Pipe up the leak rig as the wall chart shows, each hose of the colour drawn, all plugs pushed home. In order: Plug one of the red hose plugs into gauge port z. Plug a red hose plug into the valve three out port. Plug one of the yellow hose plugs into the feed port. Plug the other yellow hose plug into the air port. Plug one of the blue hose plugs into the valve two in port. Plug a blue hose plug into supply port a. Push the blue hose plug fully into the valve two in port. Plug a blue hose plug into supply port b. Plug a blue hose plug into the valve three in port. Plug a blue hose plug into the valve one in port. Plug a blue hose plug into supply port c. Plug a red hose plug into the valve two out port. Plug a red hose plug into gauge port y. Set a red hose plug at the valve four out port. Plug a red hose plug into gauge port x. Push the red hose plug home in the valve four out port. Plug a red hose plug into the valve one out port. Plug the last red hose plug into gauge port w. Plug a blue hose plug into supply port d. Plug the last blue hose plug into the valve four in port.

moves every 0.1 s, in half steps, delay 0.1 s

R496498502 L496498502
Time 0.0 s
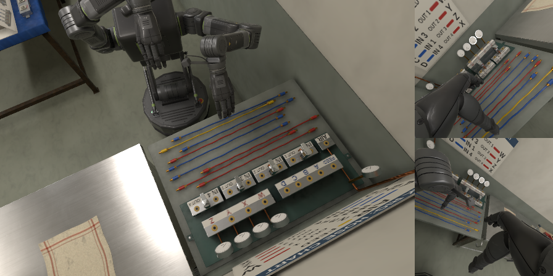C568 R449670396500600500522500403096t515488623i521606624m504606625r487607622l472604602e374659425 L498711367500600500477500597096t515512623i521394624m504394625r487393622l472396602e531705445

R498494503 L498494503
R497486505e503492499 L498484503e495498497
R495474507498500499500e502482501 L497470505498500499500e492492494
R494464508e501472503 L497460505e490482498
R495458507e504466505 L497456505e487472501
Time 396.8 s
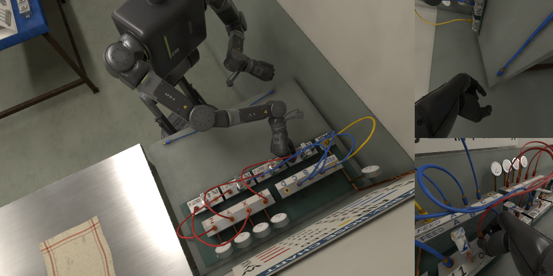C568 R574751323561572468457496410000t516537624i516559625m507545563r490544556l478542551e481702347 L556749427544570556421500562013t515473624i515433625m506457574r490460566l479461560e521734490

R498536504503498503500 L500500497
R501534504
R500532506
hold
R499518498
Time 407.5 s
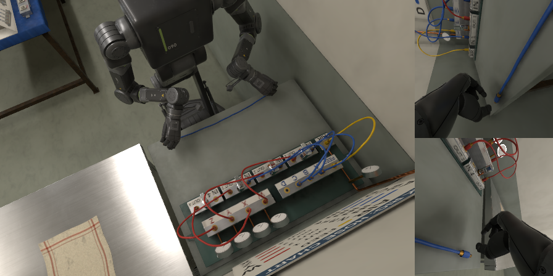C568 R444752342453585478518485403011t515528625i515565625m506543574r490540566l479539560e393741403 L560755410560570540445500583010t515471624i515436625m506456574r490460566l478460559e539731485

R493512521507482532500
R493512521507484529500e497498514
R494510519507486524500e502500529
R498506512506492515500e505500524
R500504504502496508500
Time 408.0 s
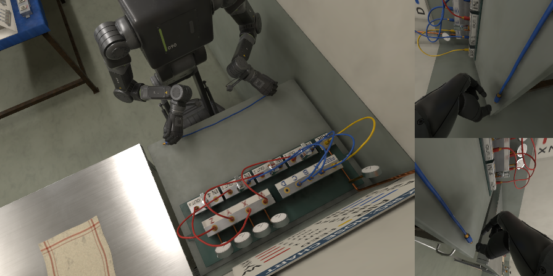C568 R441755348435572474535498406011t515528625i515565625m506543574r490540566l479539560e392741406 L560755410560570540445500583010t515471624i515436625m506456574r490460566l478460559e539731485

hold
hold
hold
hold
R501514498 L501516498
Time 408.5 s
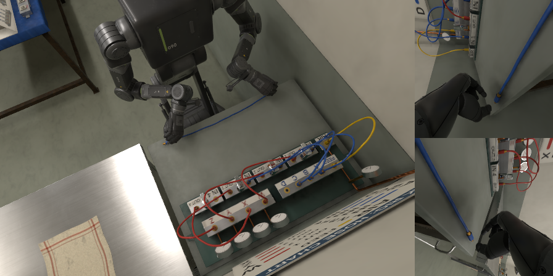C568 R441755349433569473537500407011t515528625i515565625m506543574r490540566l479539560e392741407 L561755410560570540445500583010t515471624i515436625m506456574r490460566l478460559e539731485

R502530497 L502530497
R502536497 L501534498
R499532497 L499530497
R498524499 L499522497
R500516500 L499514497
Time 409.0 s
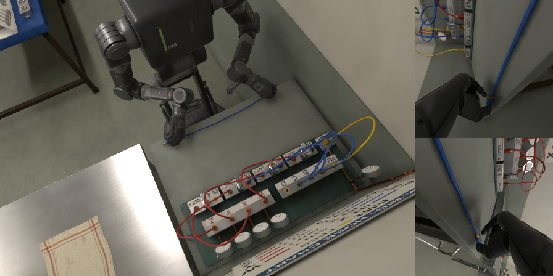C568 R441762349433569473537500407011t515528625i515565625m506543574r490540566l479539560e391741408 L561762410560570540444500583010t515471624i515436625m506456574r490460566l478460559e537731486

L501508498
R501502498500498500500
Rt501500499
hold
Rt501506499i500498500 Lt500497500i500502500
Rt501505500i501496500 Lt500495500i500504500
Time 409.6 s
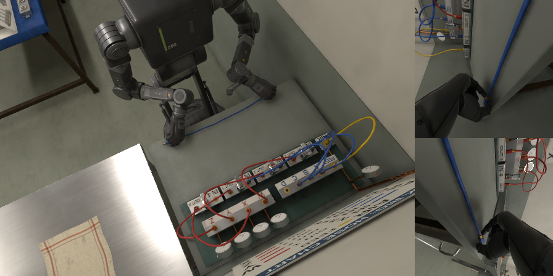C568 R441764349433569473538500407011t514528624i515565625m506543574r490540566l479539560e391740408 L561764410560570540445500583010t515471624i515436625m506456574r490460566l478460559e537731487

Lt500499500
Rt500503500i500495500 Li501505500
Rt500503500i500494500 Li501506500
Rt500504500i501494500 Li501506500
Rt500501500i501492499 Li501507500
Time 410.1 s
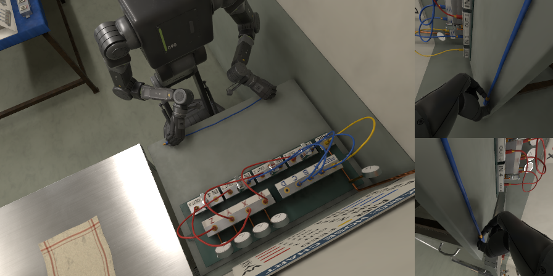C568 R441764349433569472538499407004t515534624i515562626m506543575r490540566l479539560e391740408 L561764409560570540445500583008t515471624i515439626m506456574r490460566l478460559e537731487

Rt501507497i502489496m500500499r500500499l500500499 Li501508499
Rt502517494i503480492m500500497r500500497l500500497 Lt500498500
Rt503525489i505475488l501500497 Lt501488497i502514495m500500499r500500499l501500499
Rm500500497r500500497 Lt502478493i504522490m500500497r500500497l501500497
Rm500500497r500500497l501501497 Lt503474490i505527486
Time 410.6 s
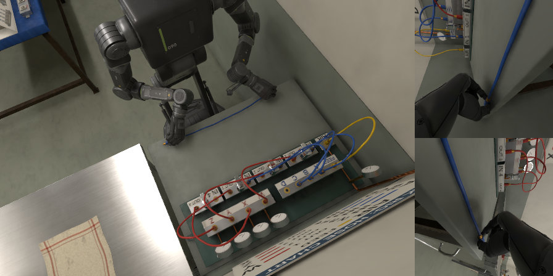C568 R441764349433569472538499407001t515535624i516558626m506544572r490540564l479539557e390740408 L561763409560570540445500583004t515469624i516444626m506456574r490460566l479460559e537731487

Rt503524490i505475489m500500497 Li505526487m500500497r500500497
Rm500500497r500500497l500500498 Lm500500497r500500497l500500498
Rm500500497r500500497l500500498 Lm500500497l500500498
Lm500500497r500500497l500500498
Rm500500497r500501498l500501498 L498502499m500500497r500500497l500499498
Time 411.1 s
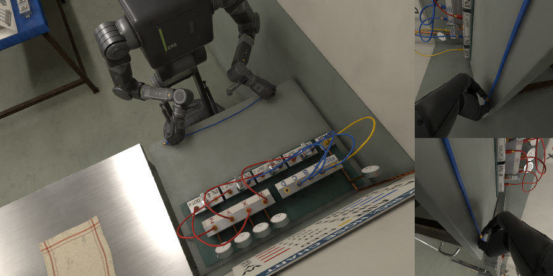C568 R441764349433569472538499407000t515536624i516559626m506544568r490540560l479540554e390740408 L561763409560569540445500583002t514467624i516445626m506456569r490460561l479460555e537731487

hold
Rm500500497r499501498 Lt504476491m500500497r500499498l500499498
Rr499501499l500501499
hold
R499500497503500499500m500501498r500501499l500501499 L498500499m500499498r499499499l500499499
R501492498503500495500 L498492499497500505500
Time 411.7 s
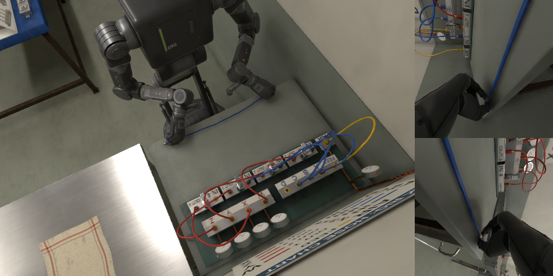C568 R441764349433569472538499407000t515536624i516559626m506544564r490541557l478541552e390740408 L561763409560569540445500583002t514467624i516445626m506456564r490459558l478459552e537731486

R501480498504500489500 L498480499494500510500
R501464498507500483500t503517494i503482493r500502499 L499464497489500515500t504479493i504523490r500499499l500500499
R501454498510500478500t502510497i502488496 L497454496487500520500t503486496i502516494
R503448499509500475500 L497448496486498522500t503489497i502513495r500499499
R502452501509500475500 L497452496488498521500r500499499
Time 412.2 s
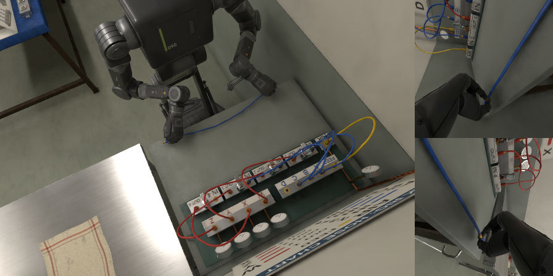C568 R442756349444579477538500407002t515535624i516559626m506545562r490543556l478542551e390740409 L560756409551580533444500583003t515468624i516445626m506455563r490458556l478458551e539730489

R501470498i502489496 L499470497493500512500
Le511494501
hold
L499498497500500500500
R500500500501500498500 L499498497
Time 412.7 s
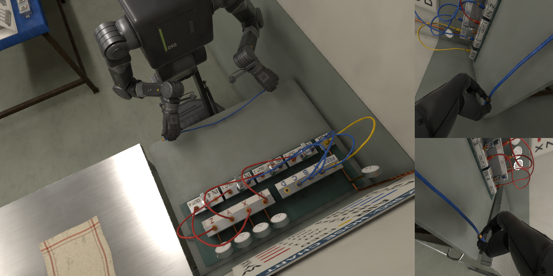C568 R442751349451585480538500407002t515535624i516559626m506545562r490544555l478542551e391740409 L560751409544584530444500583004t516469624i516445626m506455563r490457556l478458551e541729489

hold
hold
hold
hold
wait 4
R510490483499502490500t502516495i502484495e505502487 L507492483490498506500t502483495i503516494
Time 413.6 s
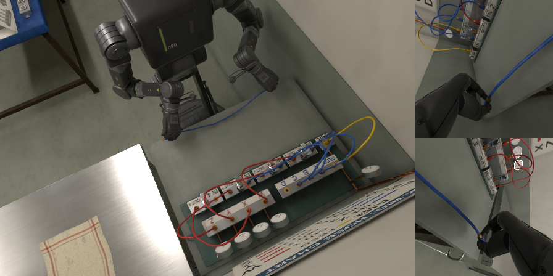C568 R442751349451585480538500407002t515535624i516559626m506545562r490544555l478542551e391740409 L560751409544585530444500583004t516469624i516445626m506455563r490457556l478458551e541729489

R519480470498502478500t502517494i502483494 L516484468480496512500t502482494i503517493
R529470457498502471500i503483494 L524476456472496514500i503518493
R534468455498502467500 L526474453468496516500
R535464453497504464500e521504471 L527472448467494518500
R535464453497504464500e506500448 L527472448467494518500i497519492
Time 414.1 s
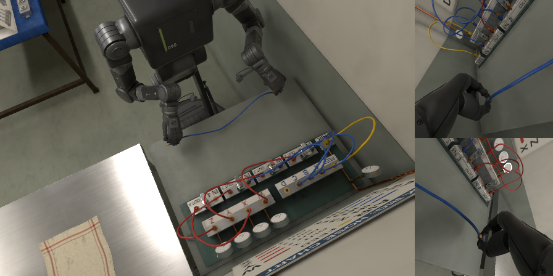C568 R450746341471593480535490407001t515536624i516559626m506545562r490544555l478542551e395742405 L564747399533593512441511580002t514467624i524446626m506455563r490457556l478458551e541729487

R538464453498504462500e495498431 L527472448467494518500t506484495i496519491
R540464454498504462500e503498442 L527472448467494518500t508482494i498521490
R543462455500504463500e518498455 L528470447466492520500t508483495i503518493
R547458457501506462500e522496453 L528470449468492521500t506481494i503517493
R551456462503506463500e524496449 L527468451469492522500t504481494
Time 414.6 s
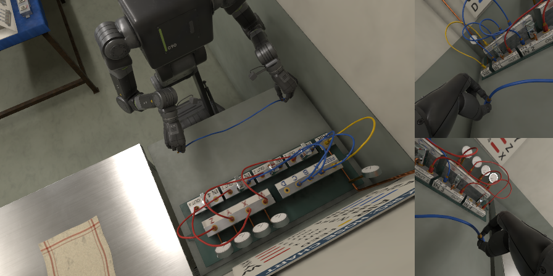C568 R462736330502598479526480406001t515536624i516559626m506545562r490544555l478542551e398741391 L571740385517597484433523570003t516468624i517445626m506455563r490457556l478458551e541731482

R553456463504506463500e527492448 L527466451471490523500
R556456465504506463500e532492451 L527466451473490524500
R559454469504506463500e528488449 L526466450473488524500t501482494
R561456472507508463500e527486448 L523468451474488527500
R562456475509508464500e533484457 L521468454474488527500
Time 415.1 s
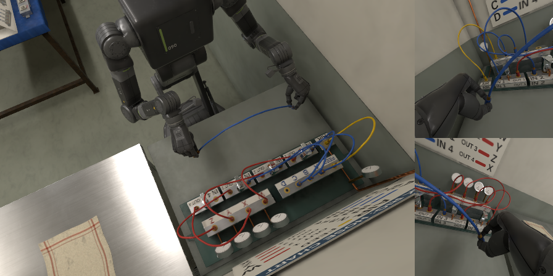C568 R478724321533593482513477403001t515536624i516559626m506545562r490544555l478542551e405739378 L578731371499592461422524557003t518468624i516445626m506455563r490457556l478458551e542734471

R563462482511510465500e535486462 L520472456476486526500
R564464488510510466500e532484463 L518472460478484527500
R568464492511510467500e531482460 L514472459479484529500t500482494
R573466497513512468500e536478460 L509474459482484529500
R585468504512512470500e545474456 L498476458484484525500
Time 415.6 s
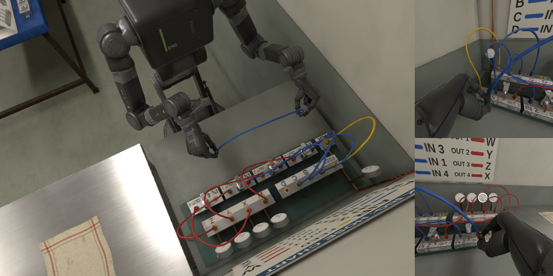C568 R497714318558581487498486401001t515536624i516559626m506545562r490544555l478542551e414735367 L582724359483579441410513542003t517468624i516445626m506455563r490457556l478458551e541736457

R594470512510512474500e552466451 L489476457487484523500
R600476522510510483500t503518493i503481492e561458449 L476482457491486516500
R603482525508508491500t503522491i504477490e566448448 L463484459497488510500
R605490513505506496500t504525489i505474488e570440450 L458490465500490504500e490496469
R599498491503506499500t504529487i506471486e572448469 L461490471502494501500e509492484
